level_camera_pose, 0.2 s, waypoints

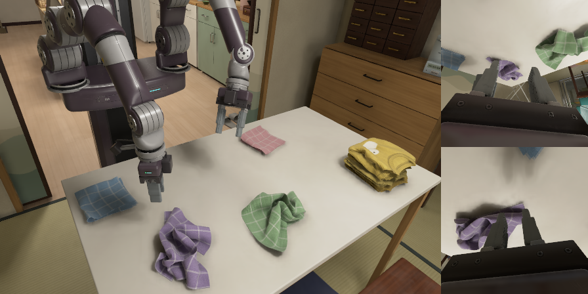R -145 544 587, 3 100 1, 0 -1 100, 28. L 43 455 767, -14 86 -49, 92 -8 -39, 53. Base. Camera 1420, 2 56 83, 100 -4 0
R464636397503600501500499600028 L511614442486586451592492461053 B500500500

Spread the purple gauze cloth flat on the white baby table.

R466643398501600501487499599028 L515615447476583450583491445057
